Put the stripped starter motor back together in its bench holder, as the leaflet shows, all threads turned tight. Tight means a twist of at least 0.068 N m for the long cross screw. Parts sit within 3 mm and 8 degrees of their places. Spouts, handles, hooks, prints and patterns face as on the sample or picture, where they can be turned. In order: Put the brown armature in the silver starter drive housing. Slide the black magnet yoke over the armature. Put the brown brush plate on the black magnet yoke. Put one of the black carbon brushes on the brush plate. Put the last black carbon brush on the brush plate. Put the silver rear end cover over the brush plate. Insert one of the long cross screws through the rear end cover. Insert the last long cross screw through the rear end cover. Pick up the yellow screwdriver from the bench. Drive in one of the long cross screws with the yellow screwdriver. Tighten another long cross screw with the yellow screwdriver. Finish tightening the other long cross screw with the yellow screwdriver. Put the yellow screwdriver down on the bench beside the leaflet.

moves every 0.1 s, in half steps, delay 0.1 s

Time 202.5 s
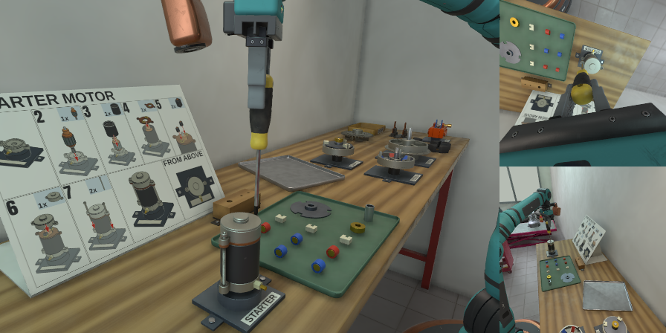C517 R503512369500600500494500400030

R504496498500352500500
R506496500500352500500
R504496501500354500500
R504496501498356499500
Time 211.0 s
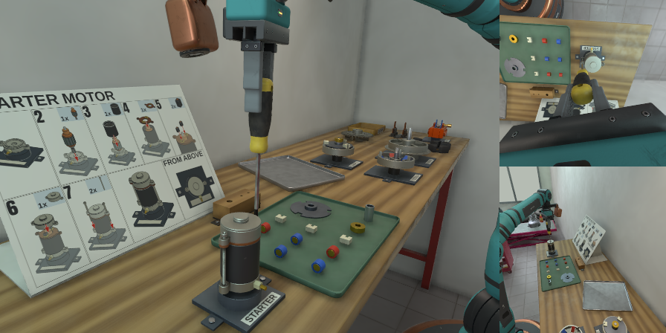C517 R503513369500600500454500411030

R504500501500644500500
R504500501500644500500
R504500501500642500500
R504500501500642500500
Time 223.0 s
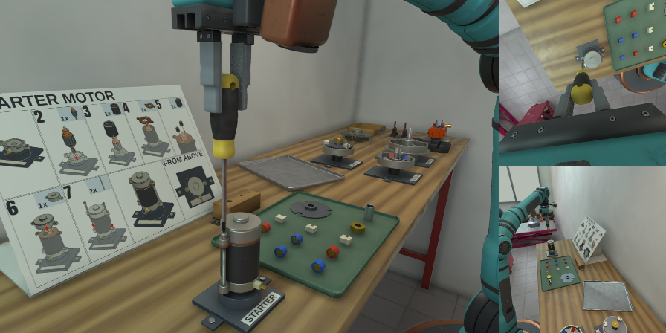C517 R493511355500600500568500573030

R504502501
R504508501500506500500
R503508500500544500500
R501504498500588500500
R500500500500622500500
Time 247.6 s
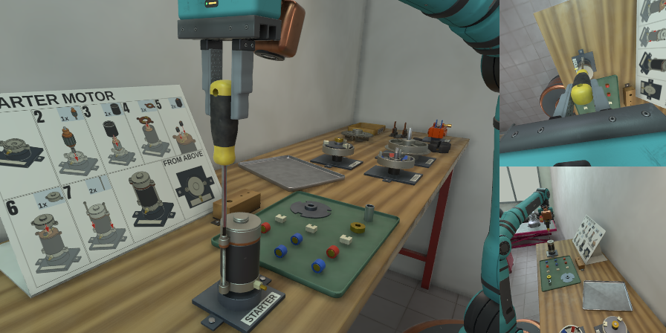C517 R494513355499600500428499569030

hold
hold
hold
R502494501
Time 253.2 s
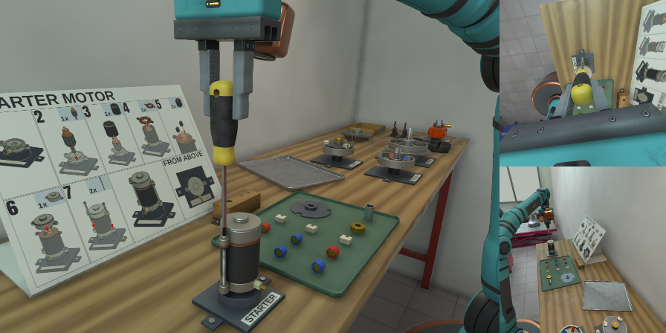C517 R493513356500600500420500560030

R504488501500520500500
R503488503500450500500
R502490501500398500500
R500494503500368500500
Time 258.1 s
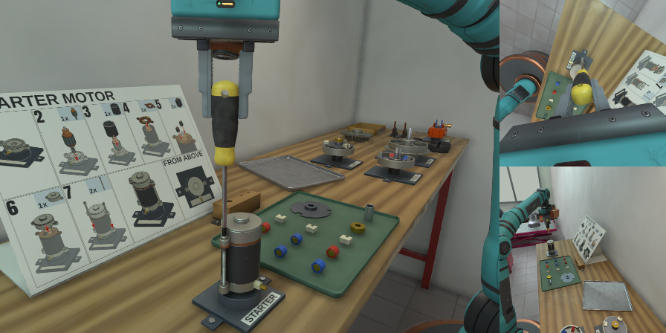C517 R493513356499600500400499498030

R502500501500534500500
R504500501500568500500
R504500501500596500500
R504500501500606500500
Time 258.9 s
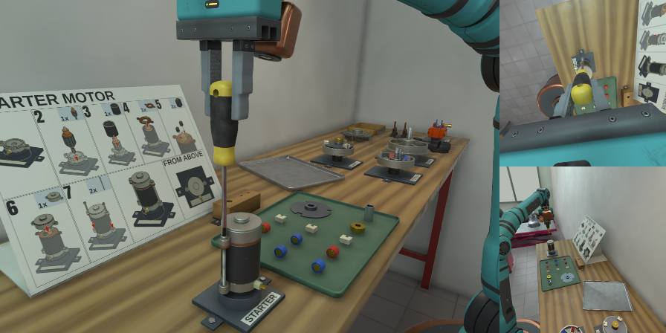C517 R494513356500600500424500565030

R502488501500474500500
R503488503500420500500
R503490503499380502500
R500496503500362500500
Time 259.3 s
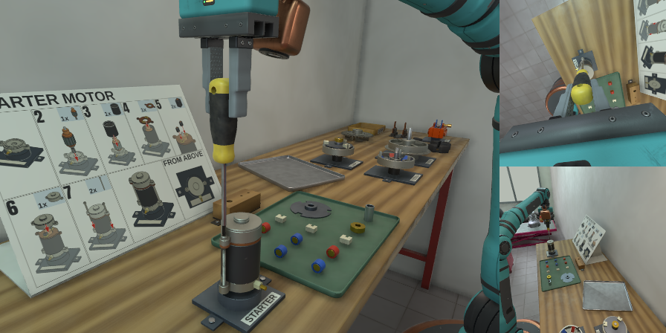C517 R493512356500600500424500565030

R499496502500358500500
R499496502502358501500
R500496500500358503500
R503496500499356502500
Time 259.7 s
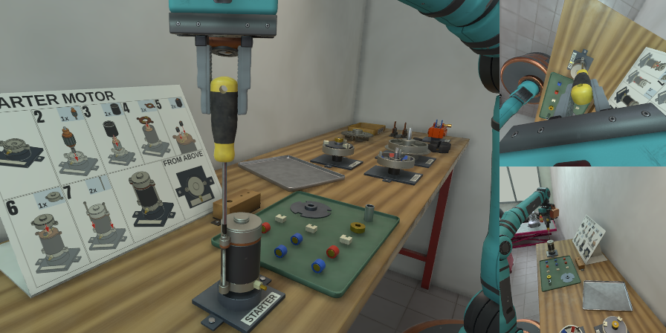C517 R493512356500600500400500492030

R503500500500384500500
R502506501500428500500
R502508501500482500500
R503506503499528502500
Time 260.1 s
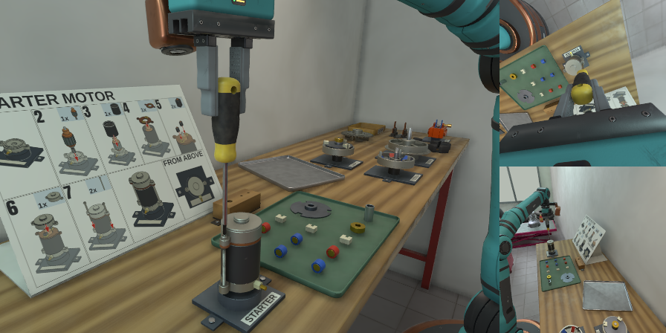C517 R493513355500600500427500431030

R504502501500542500500
R504500501500532500500
hold
hold
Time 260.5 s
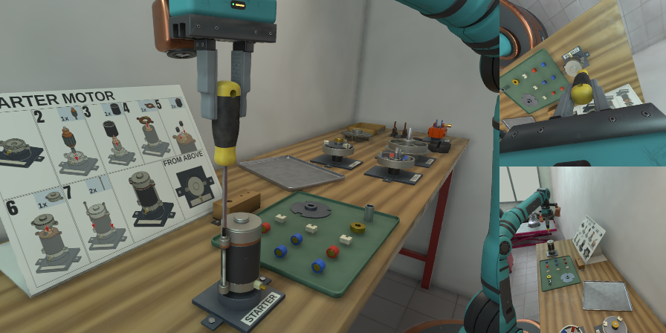C517 R493513355500600500419500441030

hold
hold
R502494501500496500500
R502486501500482500500
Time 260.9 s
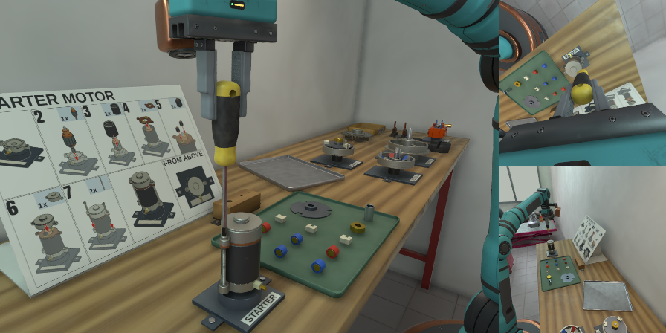C517 R493513355500600500418500443030

R502474501500444500500
R504462501500406500500
R507462504500378500500
R511470509500366500500
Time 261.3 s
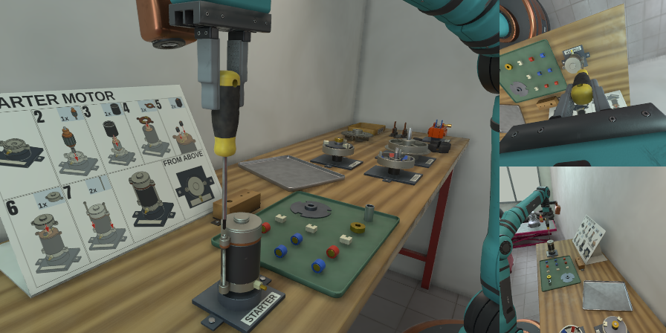C517 R493510355500600500441500419030

R517480517499362502500
R523488525499362502500
R530492532500362500500
R532494536500362500500
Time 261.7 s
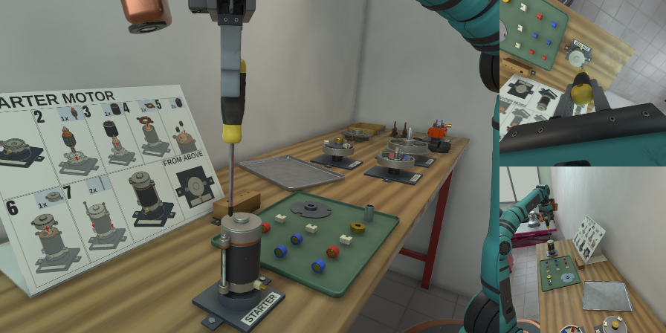C517 R495507358500600500514500401030

R534496537500360500500
R535496539500360500500
R534496535500360500500
R532496533500360500500
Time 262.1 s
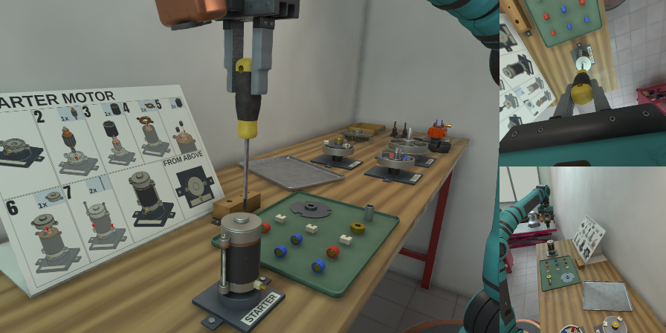C517 R500507364500600500580500440030

R524502527500360500500
R520510520500362500500
R515520513500362500500
R509530508500368500500
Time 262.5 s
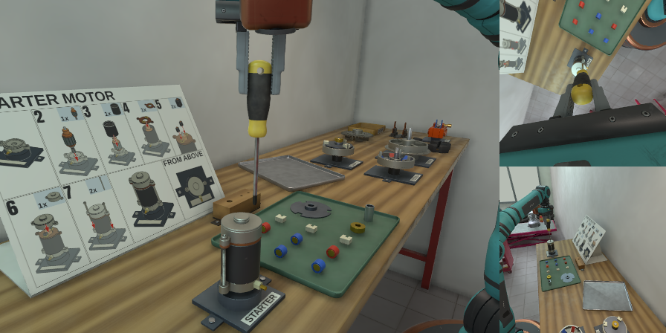C517 R504508368500600500599500514030

R505530504500404500500
R503524503500454500500
R503514500500524500500
R503504500500582500500
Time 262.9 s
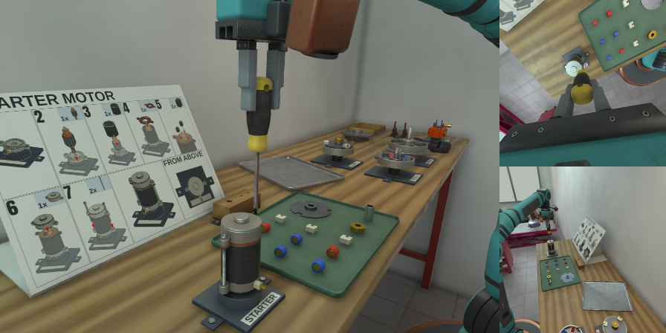C517 R504513369500600500581500559030

R501500498500618500500
R500500500500634500500
R502500501500642500500
R500500503499646502500
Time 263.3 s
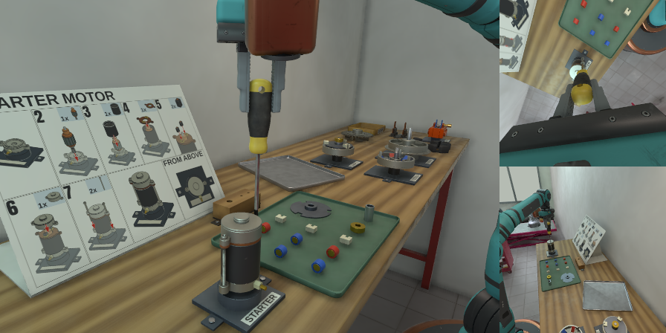C517 R504513368500600500600500501030

R500500503499648502500
R500500503500650500500
R500500503500650500500
R500500503500650500500
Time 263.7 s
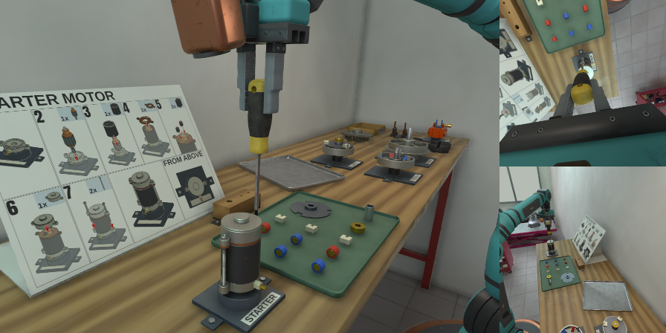C517 R503513369500600500568500427030

R502500504500650500500
R503500503500650500500
R503500503500650500500
R505500504500650500500
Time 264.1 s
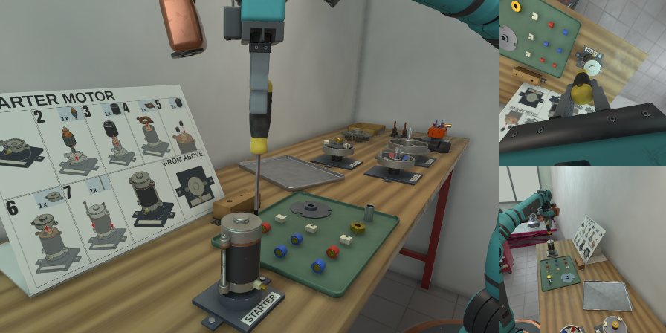C517 R503513369500600500491500400030

R505500504500650500500
R505500504500648500500
R506500502500646500500
R506500502500646500500
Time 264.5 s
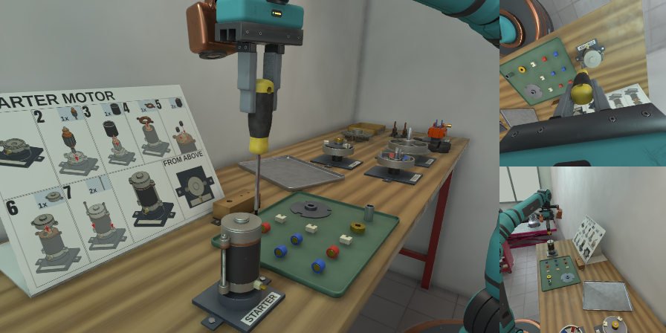C517 R504513370500600500420500440030

R506500502500644500500
R504500501498644499500
R504500501498644499500
R504500501498644499500
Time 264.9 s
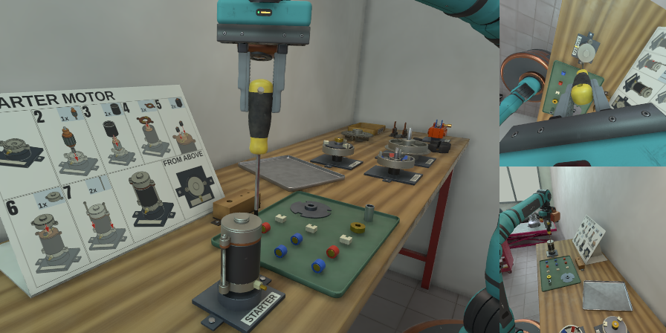C517 R504513370499600500401499515030

R506500500500644500500
R504498498500628500500
R503492500500588500500
R502488501498530499500
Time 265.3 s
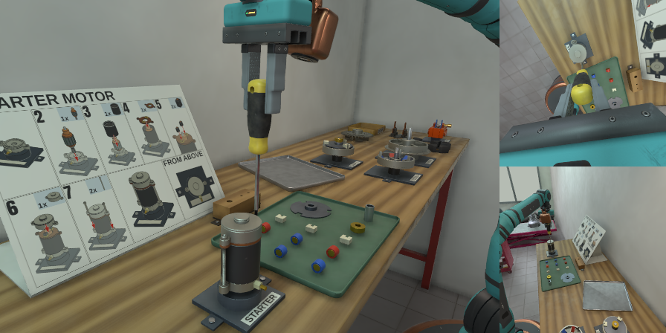C517 R504513369499600500439499579030

R503488503500460500500
R503488503499406502500
R503492503499372502500
R500496503500360500500
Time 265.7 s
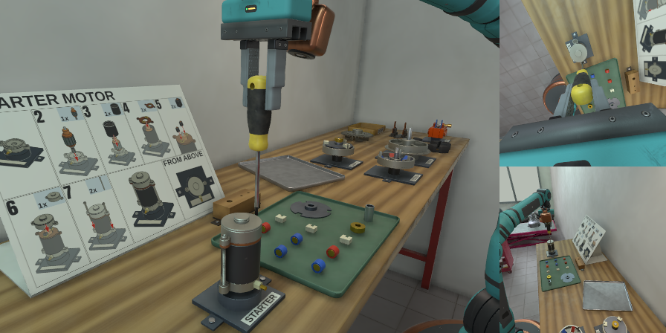C517 R504512370500600500423500564030

R499498502502358501500
R499496502502358501500
R500496500502356501500
R500496500500362500500
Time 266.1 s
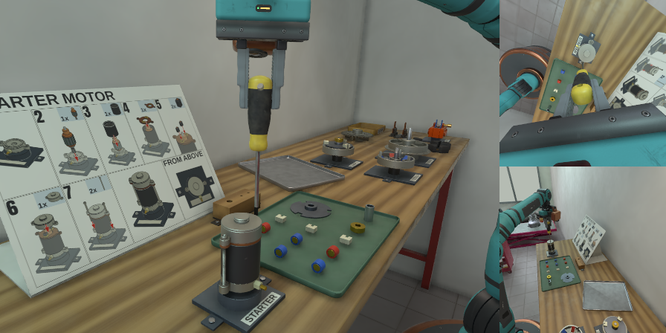C517 R504512370500600500401500489030

R502502501500396500500
R503508500499446502500
R504508501499516502500
R506504502499574502500
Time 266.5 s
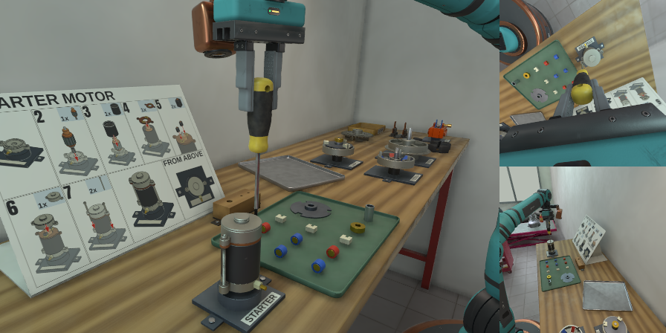C517 R503513369500600500420500441030

R506500502500612500500
R504500501500630500500
R504500501501638498500
R504500501500636500500
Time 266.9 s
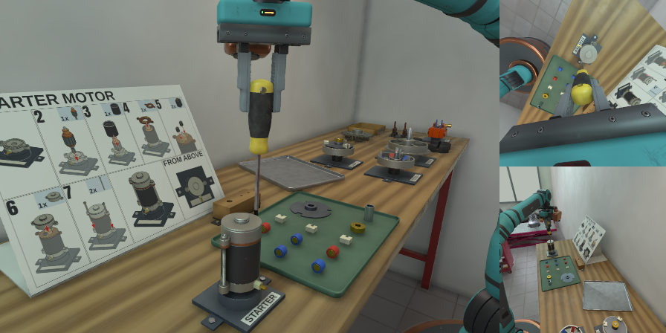C517 R504513370499600500400499494030

R504500501500604500500
R504500501500562500500
hold
hold
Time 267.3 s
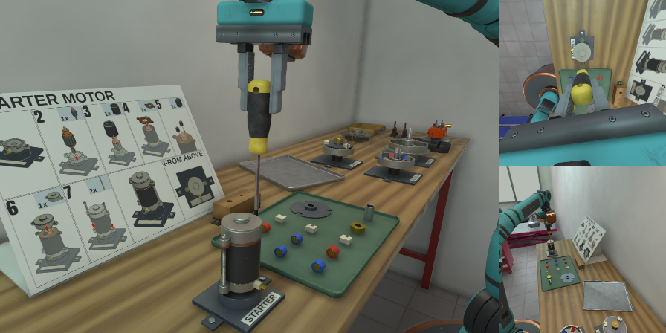C517 R504513370499600500410499544030

hold
hold
R502488501500494500500
R502474501500482500500
R500448503500458500500
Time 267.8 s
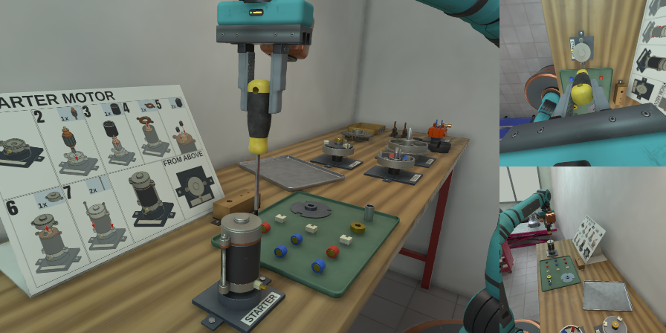C517 R504513369499600500411499545030

R496430502499432502500
R477444502495406506500
R452476500492390512500
R426518502490380521500
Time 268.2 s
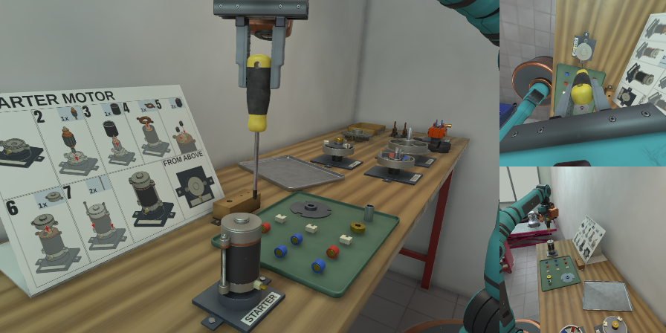C517 R503505370499600499401499514030

R410546503488376526500
R400564503489374533500
R395572501491376537500
R392576502494376543500
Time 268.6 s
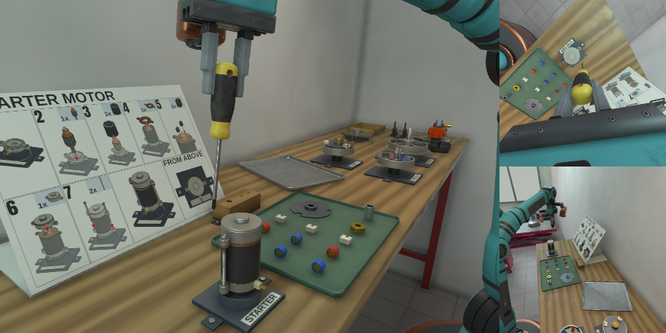C517 R489510370491599489415487449030

R394574503497378546500
R395574504501380551500
R397574503504384554500
R400572503508386558500
